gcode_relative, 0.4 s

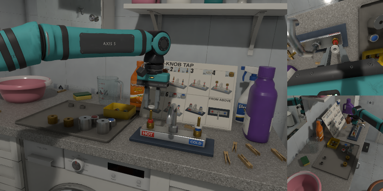R 664 -344 136, 0 0 -100, -9 100 0, 26. Camera -70 -622 381, 89 38 -26, 40 -91 4

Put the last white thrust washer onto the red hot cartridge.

G91 G1 X0.0 Y0.6 Z-3.6 A0.0 B0.0 C0.0 S17.3
